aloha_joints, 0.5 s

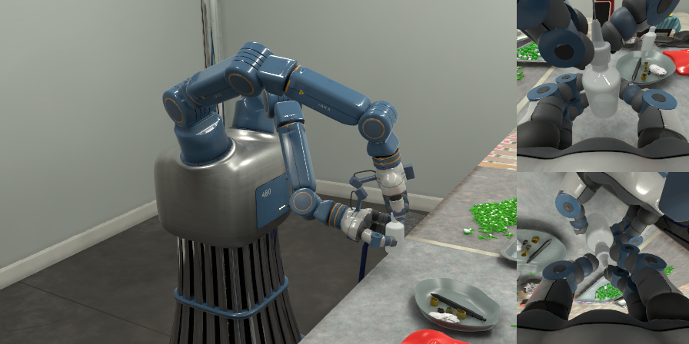R joints 17 58 20 62 -27 55 -111, 639 -203 910, 13 24 -96, -46 87 16, 9, tips 0 -17 115, 16 17 118, -15 12 115. L joints -47 99 -16 59 65 -56 57, 626 -205 842, 98 7 -21, 7 -100 0, 34, tips 0 29 115, 15 -28 117, -16 -29 117. Torso joints 178. Camera 1094 -1428 1403, -54 79 -30, 83 55 -4
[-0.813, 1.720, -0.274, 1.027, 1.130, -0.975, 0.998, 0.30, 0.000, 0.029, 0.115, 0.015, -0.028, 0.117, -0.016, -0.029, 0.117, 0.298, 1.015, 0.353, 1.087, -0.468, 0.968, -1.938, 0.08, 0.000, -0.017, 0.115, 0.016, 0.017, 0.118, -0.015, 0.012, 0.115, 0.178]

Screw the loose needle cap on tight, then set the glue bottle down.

[-0.813, 1.720, -0.273, 1.027, 1.131, -0.976, 0.997, 0.17, 0.000, 0.018, 0.111, 0.015, -0.019, 0.114, -0.015, -0.020, 0.114, 0.199, 1.049, 0.259, 1.005, -0.507, 1.063, -1.787, 0.00, 0.000, -0.013, 0.114, 0.014, 0.011, 0.115, -0.015, 0.012, 0.116, 0.178]
